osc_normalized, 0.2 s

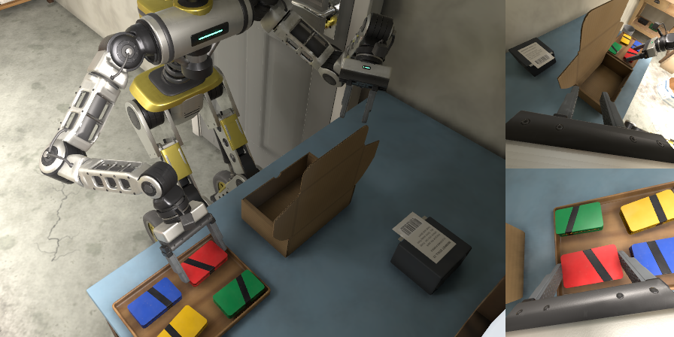R 526 -329 33, 56 7 -82, 13 -99 0, 99. L 523 110 217, 40 -65 -65, -85 -53 0, 40. Base. Camera 979 -585 889, -51 44 -74, 63 77 2

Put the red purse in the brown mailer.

[-0.009, 0.103, 0.200, -0.001, 0.001, -0.014, -0.56, 0.000, 0.000, 0.000, 0.000, 0.000, 0.000, 0.27, 0.000, 0.000, 0.000]
